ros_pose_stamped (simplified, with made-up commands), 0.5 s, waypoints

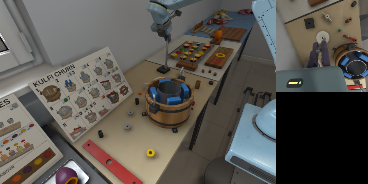R 613 -57 291, -3 -51 -86, -100 9 -1, 9. Base. Camera 241 643 564, 52 -59 -62, -78 -62 -6
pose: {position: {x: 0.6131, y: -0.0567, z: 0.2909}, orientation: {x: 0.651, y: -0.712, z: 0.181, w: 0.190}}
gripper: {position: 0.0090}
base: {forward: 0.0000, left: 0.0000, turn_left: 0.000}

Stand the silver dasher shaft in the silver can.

pose: {position: {x: 0.5092, y: 0.1023, z: 0.3497}, orientation: {x: 0.670, y: -0.695, z: 0.183, w: 0.184}}
gripper: {position: 0.0000}
base: {forward: 0.0000, left: -0.0002, turn_left: 0.000}
